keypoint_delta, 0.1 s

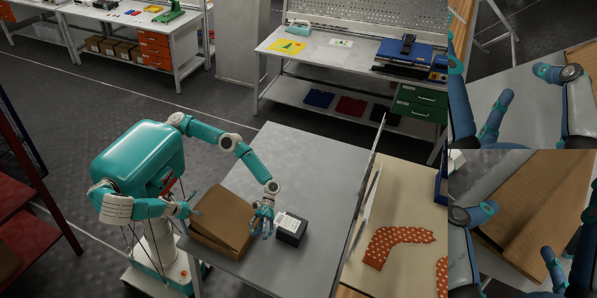R -175 1183 912, 46 76 45, 87 -29 -40, 71, tips 0 -42 123, 92 0 112, 0 42 123, -96 0 109. L 119 1188 787, -32 46 -83, -94 -25 22, 34, tips 0 24 123, 92 0 112, 0 -24 123, -93 0 112. Base. Camera 2131, -2 66 75, 100 3 0

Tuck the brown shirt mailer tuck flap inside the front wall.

R503502502506500497498501500t500499500i502500498m500500500r500500500 L492519484504501499495498501t500500500i502500498m500500500r496500496 B500500500
